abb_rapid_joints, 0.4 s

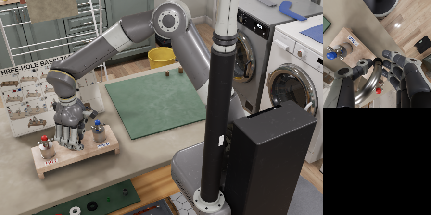R joints -23 31 34 99 -38 66 -87, 420 419 170, 0 0 -100, -69 73 0, 27, tips 0 -24 175, 30 22 177, 0 26 178, -30 21 177. Torso joints 813. Base. Camera -586 558 1054, 71 -35 -61, -45 -89 -2
MoveAbsJ [-23.0,30.7,34.1,99.2,-37.9,65.7,-86.6], vmax, fine, tool0;
g_MoveTo 27.2;
Set_thumb [0.0,-24.4,175.1];
Set_index [30.3,21.6,176.7];
Set_middle [0.0,26.2,178.2];
Set_ring [-30.3,21.0,176.8];
Set_torso [812.8];
Set_base [0.0,0.0,0.0];

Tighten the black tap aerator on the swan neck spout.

MoveAbsJ [-30.2,28.6,24.7,99.4,-31.5,64.5,-42.5], vmax, fine, tool0;
g_MoveTo 28.5;
Set_thumb [0.0,-24.9,175.0];
Set_index [30.3,24.0,177.2];
Set_middle [0.0,26.4,178.3];
Set_ring [-30.3,23.4,176.8];
